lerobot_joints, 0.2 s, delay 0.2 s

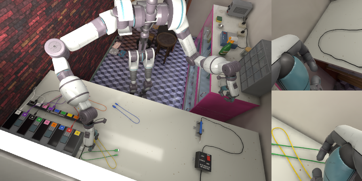R joints 86 68 -103 89 51 -45 74, 721 -532 86, 3 9 -100, 88 -47 -2, 10, tips 24 37 133, 26 80 135, 9 54 92. L joints 24 31 10 113 20 -97 18, 621 482 203, 0 1 -100, -94 -35 -1, 2, tips 24 -42 133, 27 -75 135, 9 -54 93. Torso joints 567. Base. Camera 930 -333 1102, -48 15 -86, 22 98 5
{"right_j1.pos": 86.4, "right_j2.pos": 67.6, "right_j3.pos": -103.1, "right_j4.pos": 89.1, "right_j5.pos": 50.5, "right_j6.pos": -44.6, "right_j7.pos": 73.5, "right_grip.pos": 8, "right_thumb_x.pos": 24.2, "right_thumb_y.pos": 36.8, "right_thumb_z.pos": 133.4, "right_index_x.pos": 26.4, "right_index_y.pos": 79.7, "right_index_z.pos": 135.5, "right_middle_x.pos": 8.8, "right_middle_y.pos": 53.8, "right_middle_z.pos": 92.4, "left_j1.pos": 24.0, "left_j2.pos": 31.4, "left_j3.pos": 10.4, "left_j4.pos": 113.1, "left_j5.pos": 20.5, "left_j6.pos": -97.1, "left_j7.pos": 18.0, "left_grip.pos": 2, "left_thumb_x.pos": 23.9, "left_thumb_y.pos": -41.7, "left_thumb_z.pos": 132.9, "left_index_x.pos": 26.9, "left_index_y.pos": -74.9, "left_index_z.pos": 135.5, "left_middle_x.pos": 9.0, "left_middle_y.pos": -54.0, "left_middle_z.pos": 92.8, "t1.pos": 567.4, "forward.pos": 0.0, "left.pos": 0.0, "turn_left.pos": 0.0}

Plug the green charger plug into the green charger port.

{"right_j1.pos": 85.2, "right_j2.pos": 58.2, "right_j3.pos": -105.4, "right_j4.pos": 81.7, "right_j5.pos": 52.9, "right_j6.pos": -37.5, "right_j7.pos": 67.3, "right_grip.pos": 8, "right_thumb_x.pos": 24.3, "right_thumb_y.pos": 37.1, "right_thumb_z.pos": 133.3, "right_index_x.pos": 26.4, "right_index_y.pos": 79.3, "right_index_z.pos": 135.4, "right_middle_x.pos": 8.8, "right_middle_y.pos": 53.8, "right_middle_z.pos": 92.6, "left_j1.pos": 23.8, "left_j2.pos": 31.4, "left_j3.pos": 10.4, "left_j4.pos": 113.0, "left_j5.pos": 20.5, "left_j6.pos": -97.0, "left_j7.pos": 18.0, "left_grip.pos": 2, "left_thumb_x.pos": 23.8, "left_thumb_y.pos": -41.5, "left_thumb_z.pos": 132.9, "left_index_x.pos": 26.1, "left_index_y.pos": -74.9, "left_index_z.pos": 134.8, "left_middle_x.pos": 9.0, "left_middle_y.pos": -54.0, "left_middle_z.pos": 93.4, "t1.pos": 568.1, "forward.pos": 0.0, "left.pos": 0.0, "turn_left.pos": 0.0}
